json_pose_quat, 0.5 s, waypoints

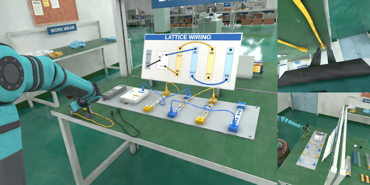R 737 319 19, 21 75 -63, -96 27 0, 20. Camera -28 -393 503, 85 36 -39, 35 -93 -9
{"arm": {"position": [0.737, 0.319, 0.019], "rotation": [0.343, -0.546, 0.718, 0.262], "gripper": 0.020}}

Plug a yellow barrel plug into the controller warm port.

{"arm": {"position": [0.737, 0.318, 0.012], "rotation": [0.343, -0.546, 0.718, 0.261]}}
